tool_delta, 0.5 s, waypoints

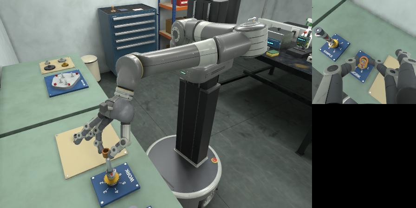R -166 513 474, -31 79 -53, -88 -3 48, 19, tips 0 -23 176, 30 97 176, 0 19 178, -30 108 170. Base. Camera 1551, -1 58 82, 100 1 0

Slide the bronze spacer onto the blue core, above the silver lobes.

R488500515500500500486t500510497i500500500m500486495r500502499 B500500500
